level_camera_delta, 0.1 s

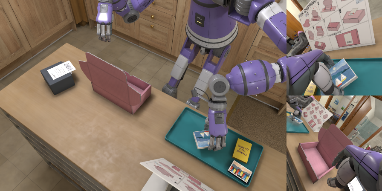R -155 652 854, -1 99 -10, -11 -11 -99, 36, tips 15 21 124, 21 73 125, 4 72 125, -13 73 121. L 257 808 424, 0 100 0, -7 0 100, 65, tips 16 -7 125, 21 -87 126, 4 -86 125, -13 -86 122. Base. Camera 864, 0 79 62, 100 0 0

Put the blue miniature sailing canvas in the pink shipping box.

R500500500t501500499i500501500m500500500r500500500 L479461520500506500486t500484499i500508500m500507499r500503500 B500500500
